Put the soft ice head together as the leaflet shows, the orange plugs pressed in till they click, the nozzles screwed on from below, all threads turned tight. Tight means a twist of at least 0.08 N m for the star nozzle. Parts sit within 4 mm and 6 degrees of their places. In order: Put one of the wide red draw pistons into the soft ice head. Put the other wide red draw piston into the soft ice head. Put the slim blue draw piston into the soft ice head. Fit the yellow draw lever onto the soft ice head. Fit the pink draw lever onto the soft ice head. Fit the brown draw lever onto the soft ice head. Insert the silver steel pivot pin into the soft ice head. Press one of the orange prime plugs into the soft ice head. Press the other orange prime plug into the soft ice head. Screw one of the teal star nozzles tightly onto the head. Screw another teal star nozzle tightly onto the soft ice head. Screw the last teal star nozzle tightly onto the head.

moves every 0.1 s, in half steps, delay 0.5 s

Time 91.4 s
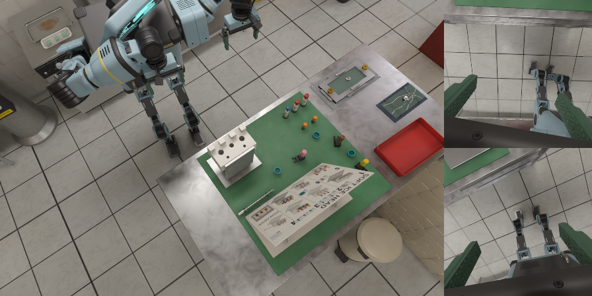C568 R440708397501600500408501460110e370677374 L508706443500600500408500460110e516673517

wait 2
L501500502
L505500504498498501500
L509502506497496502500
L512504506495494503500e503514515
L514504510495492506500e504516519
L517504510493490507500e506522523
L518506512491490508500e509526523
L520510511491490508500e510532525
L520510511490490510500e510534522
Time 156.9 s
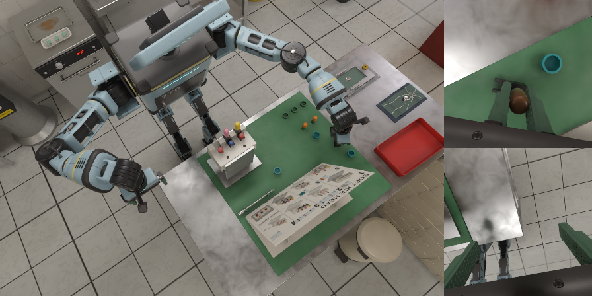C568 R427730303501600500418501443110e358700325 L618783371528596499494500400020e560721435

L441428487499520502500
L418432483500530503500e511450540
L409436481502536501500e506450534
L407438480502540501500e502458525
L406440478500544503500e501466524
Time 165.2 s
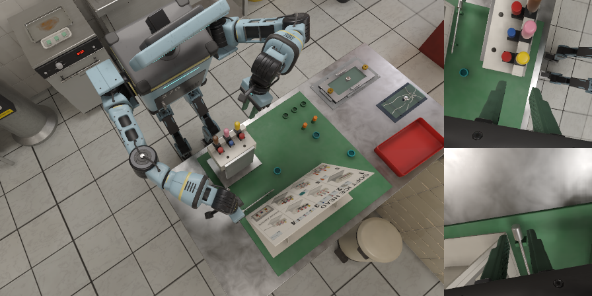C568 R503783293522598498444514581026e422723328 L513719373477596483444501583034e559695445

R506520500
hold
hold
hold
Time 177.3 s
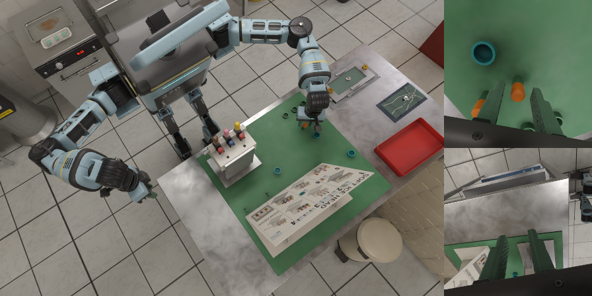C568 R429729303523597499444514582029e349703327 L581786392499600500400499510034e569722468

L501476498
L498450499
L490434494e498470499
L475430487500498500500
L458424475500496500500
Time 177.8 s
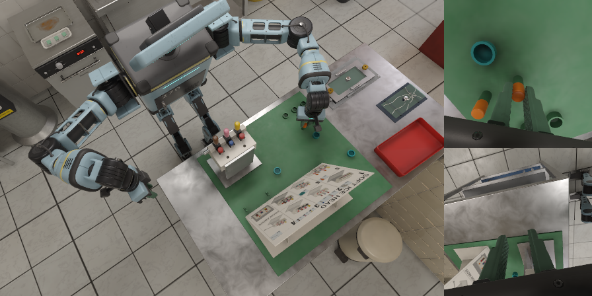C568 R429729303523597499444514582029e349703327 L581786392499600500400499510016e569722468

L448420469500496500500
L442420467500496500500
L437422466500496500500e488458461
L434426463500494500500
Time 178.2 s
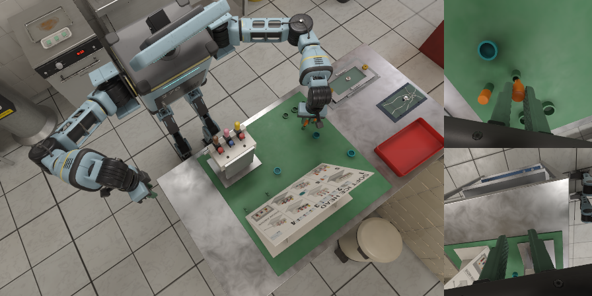C568 R429729303523597499444514582029e349703327 L579773391499600500400499509016e569716467

L431428460500492500500
L430438459502492501500
L427436457500494500500
Re500502500 L422444456500494500500e471462444
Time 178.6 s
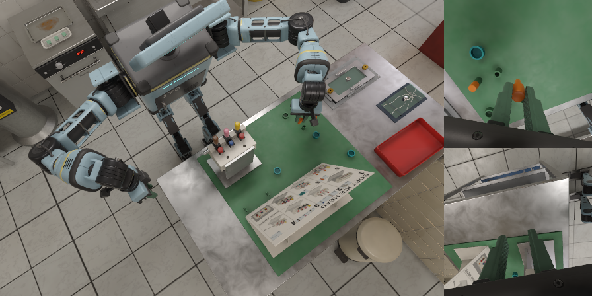C568 R429729303523597499444513582029e349703327 L567756384500600500400500506016e567709461

L421450454500494500500e467462440
L417458453500494500500e464468441
L412462449498494499500e458468438
L412480449500494500500e456478437
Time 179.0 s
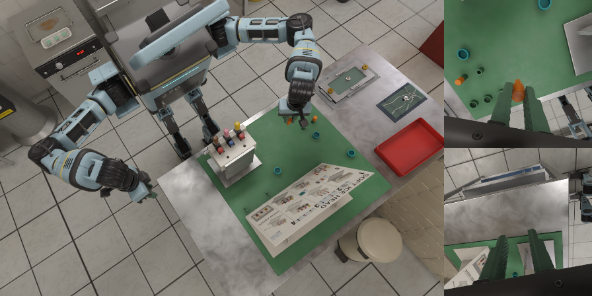C568 R429729303523597499444513582029e349702328 L551741375500600500400500501016e563702450

L412488449500496500500e453484437
L413498451499496502500e454490440
L422512456499496502500e459500447
L445524469e473504464
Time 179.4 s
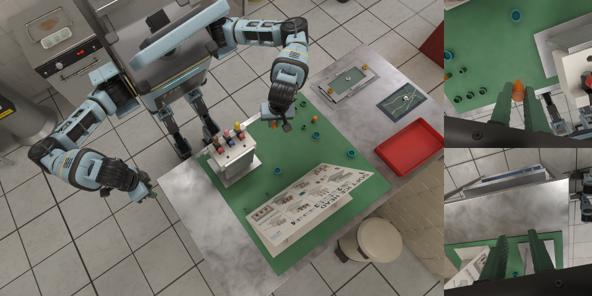C568 R429729303523597499444514582029e349702328 L533732365500600500400500496016e555694437

L467534483500498500500
L486524491
L497514497500500500500
L500500500
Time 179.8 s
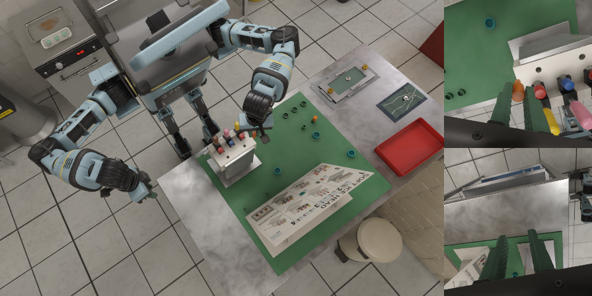C568 R429729303523597499444514582029e349703327 L515731354500600500400500493016e545692424

hold
hold
hold
L500502500
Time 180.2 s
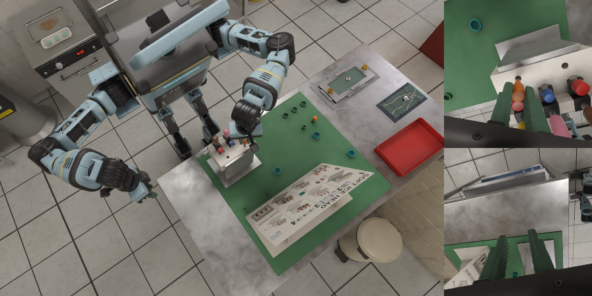C568 R429729303523597499444514582029e349702328 L510736352500600500400500492016e543693420

L500506503
L500510503
L500512500
L500512500
L500512500
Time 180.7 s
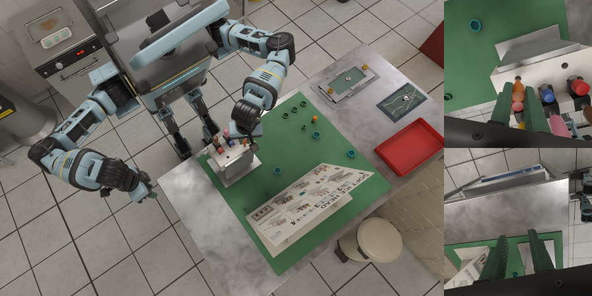C568 R429729303523597499444514582029e349702328 L510736352500600500400500492016e543693421

L500512500
L500510500
hold
hold
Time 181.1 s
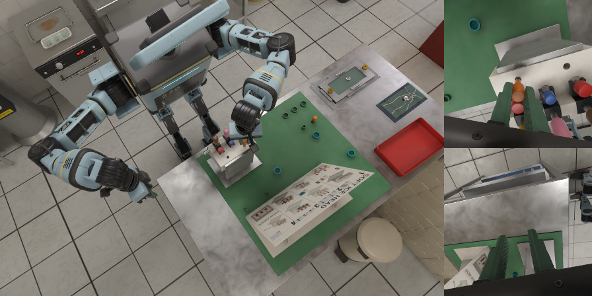C568 R429729303523597499444514582029e349702328 L510739352500600500400500492016e544695421

hold
L502506501
L502514501
L500518500
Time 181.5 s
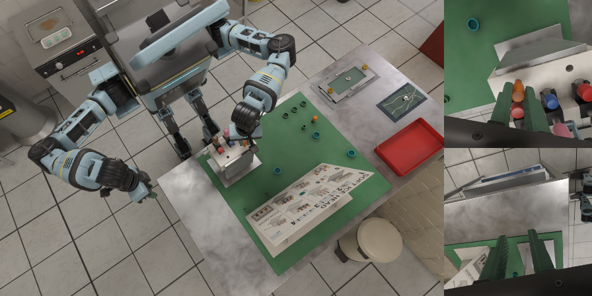C568 R429729303523597499444514582029e349702328 L510741352500600500400500492016e544696421

L500520500
L500520500
L502522501
L502528501
L502532501
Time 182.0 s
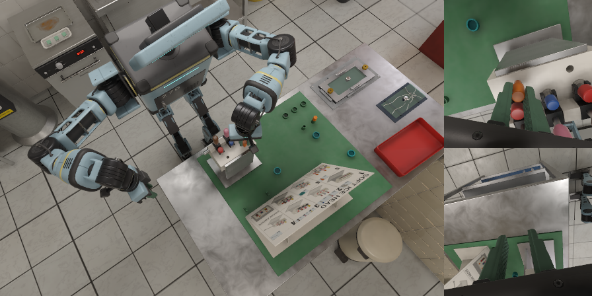C568 R429729303523597499444514582029e349702328 L510742352500600500400500492016e545697421

hold
hold
L500512500
L500504500501500498515
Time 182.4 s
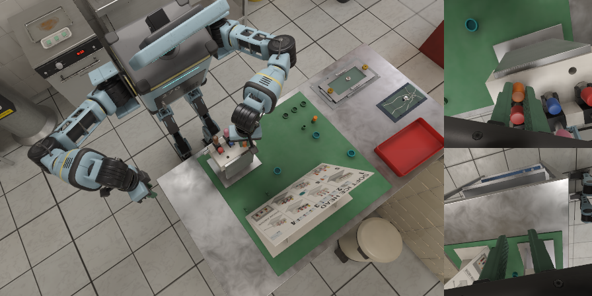C568 R429729303523597499444514582029e349702328 L510744352500600499400500492016e545698421

hold
hold
L499498502
hold
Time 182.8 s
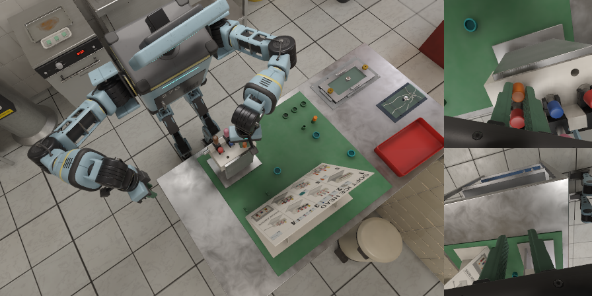C568 R429729303523597499444514582029e349702328 L510745352500600499400500492016e545698421

hold
hold
L500474500
L506450502500498500504
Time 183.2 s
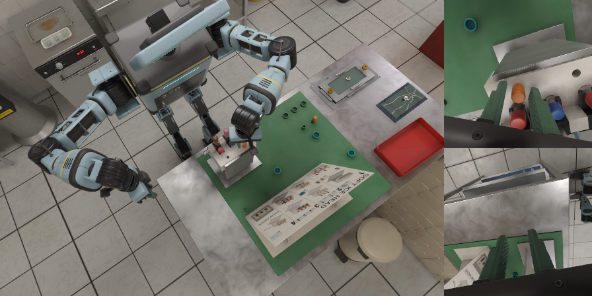C568 R429729303523597499444514582029e349702328 L510745352500600500400500492031e545698420

L530446517500496500500e509474526
L560460535502492501500e528482544
L585474548500488500500e542490562
L597484553500484500500e546496570
L599502557502484501500
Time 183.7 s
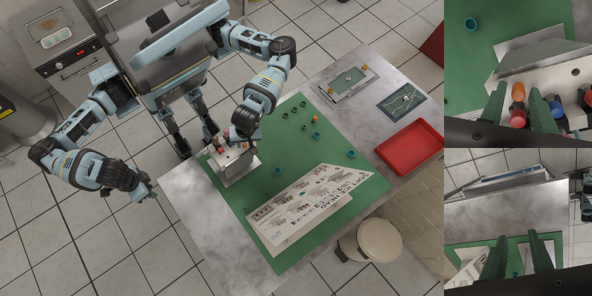C568 R429729303523597499444514582029e349702328 L510743352500600500400500492031e545697421

L597506556500482500500
L597516556500480500500
L595526554500480500500e534522565
L592534552501480498500e528522563
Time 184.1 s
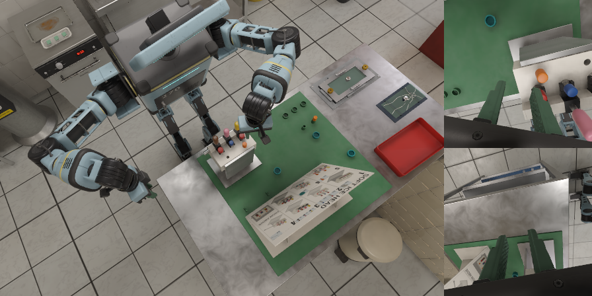C568 R429729303523597499444514582029e349702328 L524734360500600499401500485035e553693433

L591540550501480498500e524522562
L588550551500480500500
L587554549500480500500
L585560548500480500500
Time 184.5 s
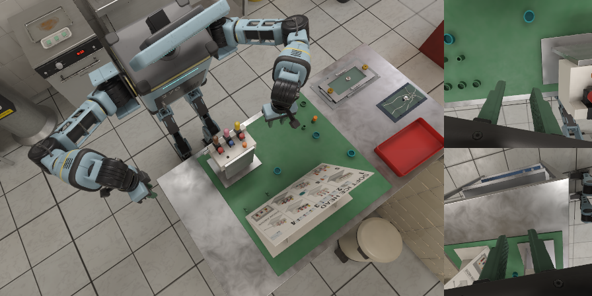C568 R429729303523597499444514582029e349703328 L545736372500600500404499471035e561698448

L580564544500480500500
R500500500 L578570544501482498500
L576572543501482498500e506526536
L572576542500484500500
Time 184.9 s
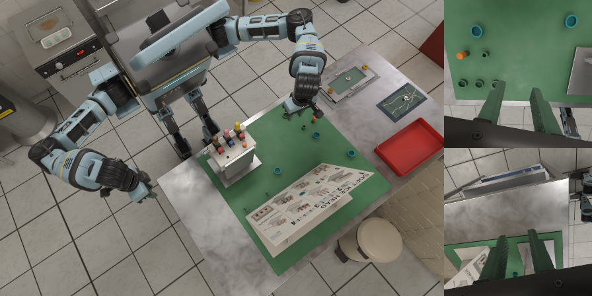C568 R429729303523597499444514582029e349703328 L565745383500600499410500457035e566704461

L566574537500486500500
L546574529
L525558513498496499500
L509534505
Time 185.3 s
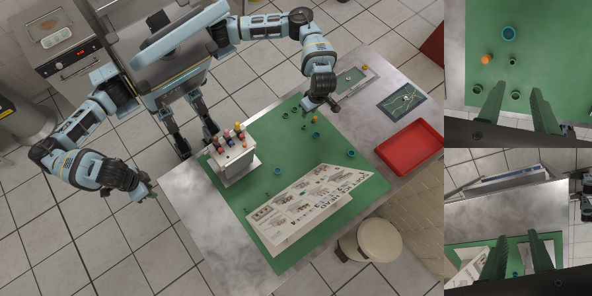C568 R429729303523597499444514582029e349702328 L582760393500600500417500445035e568711469

hold
L500500500
hold
L500502500
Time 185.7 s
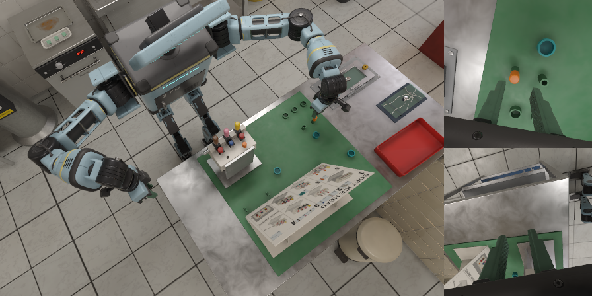C568 R430729303523597499444514582029e349702328 L594776400499600500422500438035e569717473

L494514500501498498500
L490528502
L493534502502500501500
L497534500
L500522500
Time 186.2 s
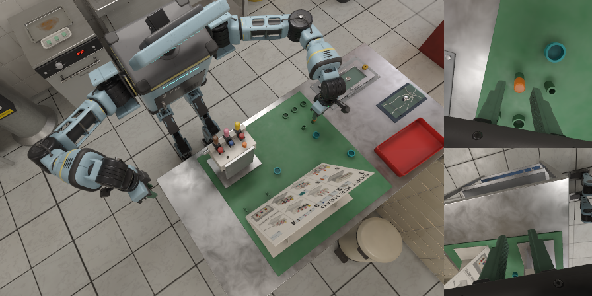C568 R429729303523597499444514582029e349702328 L595778401500600500422500437035e569718473

hold
hold
L500498500500500500465
L500500500
